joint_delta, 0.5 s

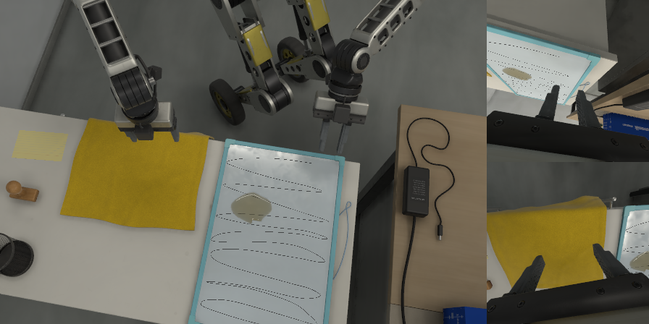R joints 38 115 -54 101 -72 75 -155, 262 -564 121, 0 0 -100, 58 82 0, 84. L joints 91 -16 -104 64 -113 46 -130, 503 -246 91, 46 -46 -76, 69 72 -2, 30. Torso joints 283. Camera 708 -628 1017, -29 20 -94, 58 82 -1

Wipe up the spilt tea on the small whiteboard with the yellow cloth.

R477444424370501435485496 L415465443416430410498500
